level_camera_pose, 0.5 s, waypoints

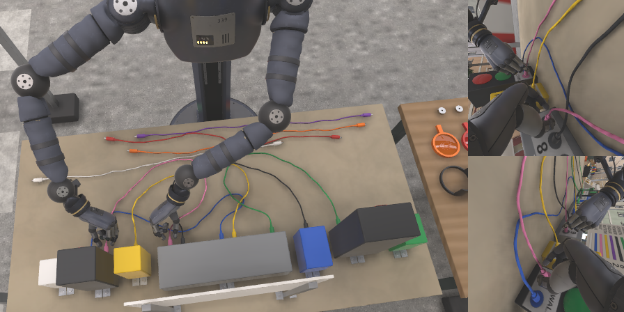R -373 1225 214, 0 68 -74, 98 14 12, 11, tips 15 29 124, 15 65 125, 6 44 74, -10 41 66, -22 39 60. L -178 1225 237, 19 68 -71, 98 -14 12, 10, tips 15 -29 125, 15 -65 125, 6 -43 74, -10 -40 66, -21 -39 59. Base. Camera 1274, 2 92 39, 100 -2 0
R407806304500568426598514512011t500500500i500500500m500500500r500500500l500500500 L455806309519568429598486512010t500500500i500500500m500500500r500500500l500500500 B500500500

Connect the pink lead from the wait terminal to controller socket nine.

R407807303499568426598514512002t501508498i501492498m500500498r500500498l501501498 L455806309519568429598486512000t501490498i501509498m500499498r500500498l500500499
